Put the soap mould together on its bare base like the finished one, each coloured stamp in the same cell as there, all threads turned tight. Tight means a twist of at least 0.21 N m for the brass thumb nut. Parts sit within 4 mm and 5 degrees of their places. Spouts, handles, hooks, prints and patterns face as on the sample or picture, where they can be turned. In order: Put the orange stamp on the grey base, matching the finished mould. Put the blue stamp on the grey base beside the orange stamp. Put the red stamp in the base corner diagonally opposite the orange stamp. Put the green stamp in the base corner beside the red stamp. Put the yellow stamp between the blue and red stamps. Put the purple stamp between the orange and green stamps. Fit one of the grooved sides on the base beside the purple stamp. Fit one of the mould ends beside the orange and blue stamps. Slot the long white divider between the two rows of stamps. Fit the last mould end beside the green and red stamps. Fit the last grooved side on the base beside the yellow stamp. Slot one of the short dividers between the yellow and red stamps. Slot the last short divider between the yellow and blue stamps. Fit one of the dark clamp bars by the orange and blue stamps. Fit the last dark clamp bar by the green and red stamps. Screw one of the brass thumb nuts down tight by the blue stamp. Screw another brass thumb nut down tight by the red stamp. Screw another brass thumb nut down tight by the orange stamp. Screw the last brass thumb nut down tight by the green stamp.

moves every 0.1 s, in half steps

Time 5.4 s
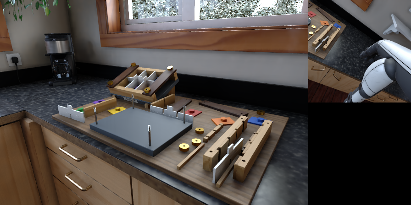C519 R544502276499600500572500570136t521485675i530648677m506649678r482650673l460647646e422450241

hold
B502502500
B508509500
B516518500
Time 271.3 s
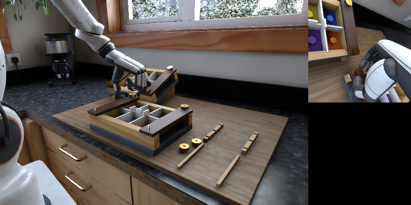C519 R476565448499600498599501514014t524542654i525592657m509561605r486557594l470556585e432454349

R501496497502454499500
R501498497503482501500i501494500
R501498497503502501500t500501499i500497498l500500499
R501498497502526499500t501510495i502488494m500500497r500500497l500500497
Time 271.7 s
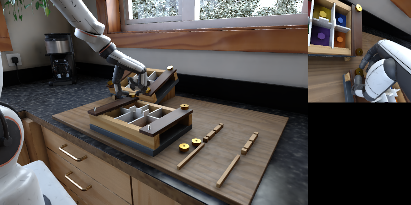C519 R476565448499600499597501524010t524544655i525589657m509561605r486557594l470556585e432453343

R499500498502560499500t502519491i504481489m500500495r500500496l501500496
R497498499500586500500t502522490i504479488r500500496
R497498499500596500500t503522490i504478489m500500495r500500496l501501496
R497498499500594500500t503523490m500500496r500500496
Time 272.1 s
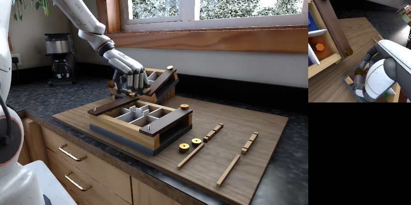C519 R476565448500600501593500462008t524545654i525587656m509562598r486557588l470557580e433458358

R499498498498592501500m500500496r500500496l501501497
R500500500498592501500m500500496r500501496l500501497
R500500500498594501500m500500496r500501496l500501497
R500500500498596501500m500500496r500501496l500501497
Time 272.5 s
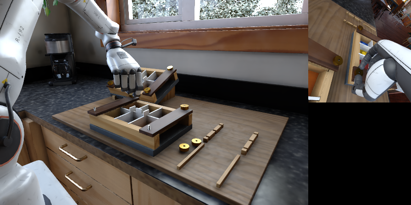C519 R475565448500600500548500412008t524546654i525587657m509562593r486558583l470558576e437469375

R500500500499596503500m500501496r499501496l500501497
R500500500501596502500
R500500500501594502500m500502498r499502498l500501498
R502500499499584503500t502513494i502487494m500501500r500501500l500500499
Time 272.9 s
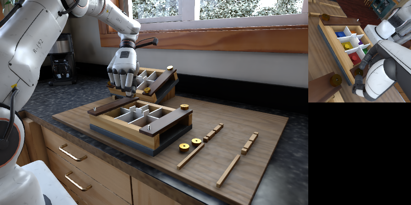C519 R475565449501600500480500402008t523546654i525587657m509563590r486559580l469559573e447480384

R502500499499562503500t501501500i500498500m500499501r500500501l500500501
R502500499501538502500t502499500i500501500
R501500497501518502500t503498500i500502500r500499501
Rt502497500i500502500
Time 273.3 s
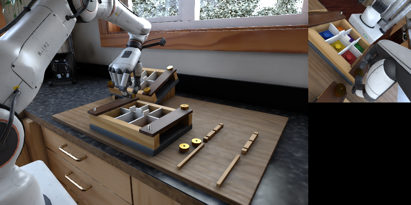C519 R475565449500600499457499410010t524544654i525589657m509562591r486558582l469559574e452483385

Rt500497500i499503500
Rt500497500
Rt500499500i500503500m500500501l501499501
R501498497i500501500m500499507r500498504l501497504
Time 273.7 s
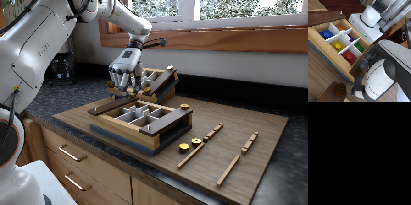C519 R475565449499600499457499410015t524541654i524592657m509562592r486558582l469558575e452483385

R501498497500496500500m500500509r500499509l500499504
R502498496500478500500m500500509l501497505
R500498496502456499500m500501507l501498504
R500498496502432499500m500500505r500500503l501498504
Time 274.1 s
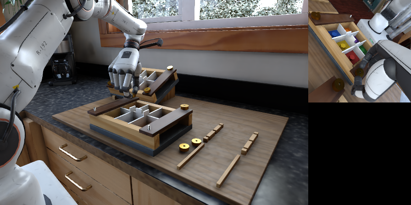C519 R475565449499600500479500402014t524541654i524592657m509562603r486557591l470555581e449482385

R500498496500414500500r500500503
R500498496499406498500m500500502l501500502
R501496494501404497500l501501502
R501496494501406497500r500500501l500501502
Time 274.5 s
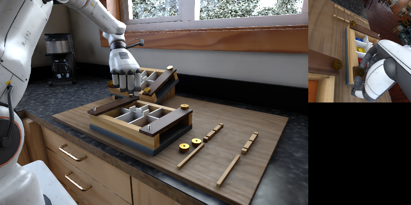C519 R476565449499600500546501411014t524541654i524592657m509561605r486557593l470555583e440473379

R501496494501404497500
R500496496501402497500
R500496496501402497500
R501496497501404497500
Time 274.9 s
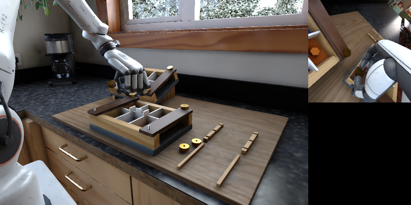C519 R476565448499600499594500465014t524541654i524592657m509561605r486557594l470555585e434461363

R501496497502412499500
R500496496502434499500
R500496496502458499500t500503500i500496500
R501498497502482499500t500505500i501495500
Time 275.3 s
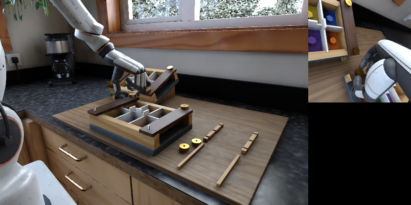C519 R476565448500600499600500508012t524543654i524591657m509561605r486557594l470555585e432455349

R501498497503496501500i501494499
Rt500499500i500499499
Rt501506497i501491496m500500498r500500498l501500498
Rt502515493i503483491m500499495r500500496l501501496
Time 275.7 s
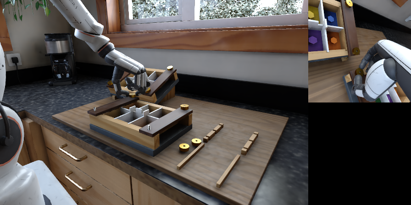C519 R476565448499600500600501508008t524545654i525588656m509561604r486557593l470555584e432454348

Rt503522490i505478488r500500496
R501498497500506500500m500500495r500500496l501501496
R499498498500518500500i503477488m500500495r500500496l501501497
R499498503500548500500t501521490r500500496l501501497
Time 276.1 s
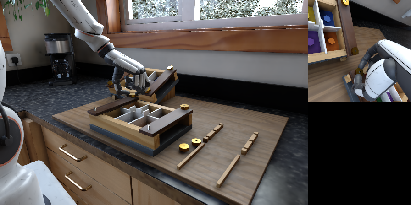C519 R476565448499600500600501497007t525546654i525587657m509561597r486557588l470557579e432455350

R500498500500578500500t502521490m500500496r500501496l500501497
R499498498500590500500m500500496r500501496l500500497
R499498498500592500500m500500496r500501496l500500497
R499500498498594501500m500501496r499501496l500501497
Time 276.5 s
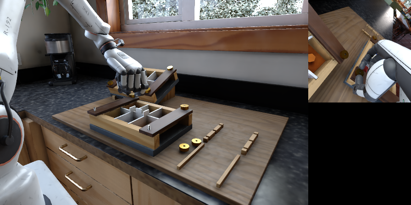C519 R476565449500600500578500437007t521546654i525587657m509561593r486558583l470557575e434463366

R498500497498592501500
R498500497498580501500
R496500498501570502500t510523489m500502498r500502498l500501499
R500500500501556502500
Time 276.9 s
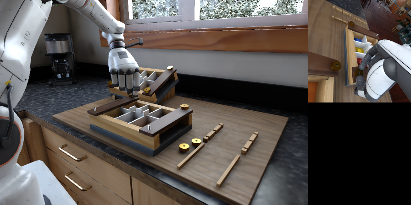C519 R475564448501600500532500405008t518546654i525586656m509563590r486559580l469559573e440473379

R500502500499546503500
R500502500499538503500r499502499
R500502500501532502500
R499502498501526502500
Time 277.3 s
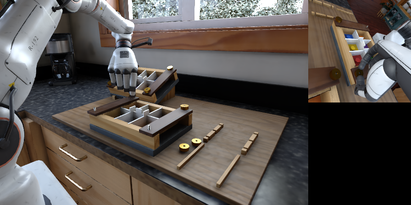C519 R475564449500600500507500400008t518546654i526586657m509564589r485561579l469560573e444478383

R499502498500518500500
Rt512522489
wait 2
Rt510516493i502485492
Rt503505498i500495498
Rt500499500i500501500
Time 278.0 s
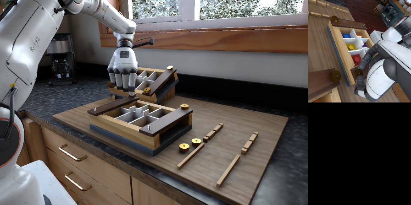C519 R475564449500600500503500400008t518546654i526587657m509564589r485561579l469560573e445479383

Rt500498500
Rt500497500i500502500
R499502498t500496500i500503500
hold
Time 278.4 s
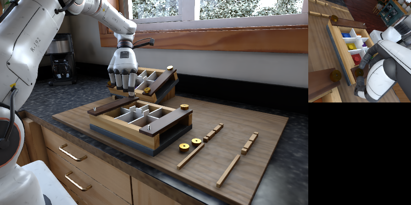C519 R475565449500600499502499400012t518544654i526589657m509564589r485561579l469560573e445479384

Rt500499500i500502500
R501496497
R501488497t501500501i499501500m500499503r500499502l500499502
R501480497500492500500t504500501i499500500m500499508r501498506l500497504
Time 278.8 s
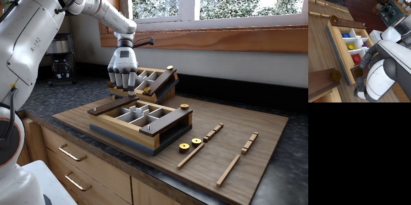C519 R475564449500600499502499400014t518542654i525591657m509563591r485560581l468559574e445479384

R500478496500474500500t505500501m500499508r501498505l500497508
R498478497500460500500t505500500m500500509r501498509l500499505
R498476497500458500500t503500500m499500508r499500506l501500502
R502474496500462500500m499499507r499500505l501500502
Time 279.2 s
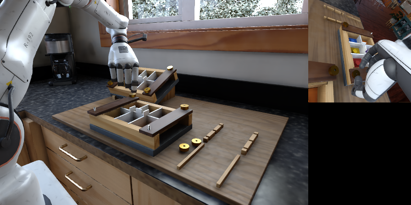C519 R475559449499600500530500405013t524542654i525591657m509562602r486558590l469557579e441475380

R508476490500468500500r499500503
R518480479500472500500m500500502l501500502
R530490465500464500500r500499502l501500502
R542496453501450497500r500499502l500500502
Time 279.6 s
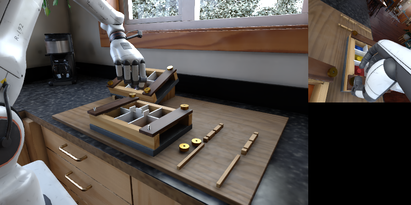C519 R480556444499600499554500416013t524542654i525591657m509562605r486558593l470556582e439468372

R547498447501440497500l500500502
R550498443502436499500l500499502
R551498442500436500500
R551498442499436498500l501499501
